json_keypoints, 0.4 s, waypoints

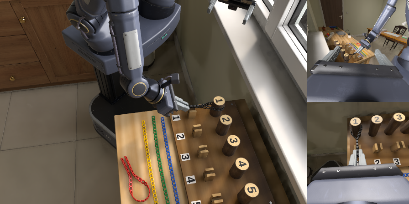R 466 -172 69, 46 55 -69, 77 -64 0, 6. L 414 95 263, 26 -96 -10, -96 -27 3, 110. Camera 722 -611 801, -39 43 -82, 75 67 -1
{"right": {"points": [410.6, -238.9, 151.9, 456.0, -164.2, 68.7, 475.7, -180.5, 68.8]}, "left": {"points": [382.0, 209.9, 275.4, 351.0, 77.4, 264.7, 476.2, 112.2, 260.9]}}

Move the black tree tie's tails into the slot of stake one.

{"right": {"points": [408.7, -240.1, 141.7, 453.7, -164.1, 59.4, 474.2, -181.1, 59.2]}, "left": {"points": [382.0, 210.1, 275.4, 351.0, 77.6, 264.6, 476.2, 112.4, 261.0]}}
